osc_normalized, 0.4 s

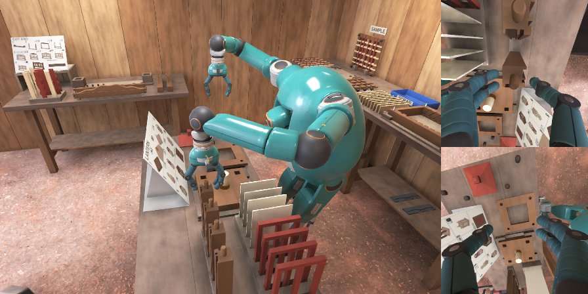R 357 -280 292, 0 1 -100, -99 15 0, 73, tips 0 -46 146, 12 45 146, -12 45 146. L 513 296 204, -1 1 -100, 100 1 -1, 51, tips 0 35 146, 12 -34 147, -12 -34 147. Base. Camera 599 964 766, -17 -83 -53, -98 20 -1

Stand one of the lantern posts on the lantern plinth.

[0.000, 0.000, 0.000, 0.000, 0.000, 0.000, -0.17, 0.000, 0.000, 0.000, 0.000, 0.000, 0.000, 0.000, 0.000, 0.000, -0.005, -0.002, -0.143, 0.000, 0.000, 0.000, 0.64, 0.000, -0.092, -0.030, 0.000, 0.067, -0.018, 0.000, 0.067, -0.018, 0.000, 0.000, 0.000]
